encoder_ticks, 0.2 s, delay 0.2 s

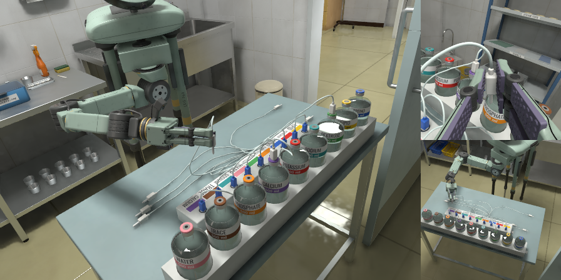R joints 71 95 -79 106 -25 22 -70, 824 56 266, 58 81 -5, 80 -55 23, 14. Torso joints 583. Base. Camera 1464 -99 666, -82 21 -53, 31 94 -12
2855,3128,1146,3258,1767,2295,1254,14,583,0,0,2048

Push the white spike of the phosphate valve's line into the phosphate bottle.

2750,3287,1017,3267,1832,1969,1393,0,583,0,0,2048
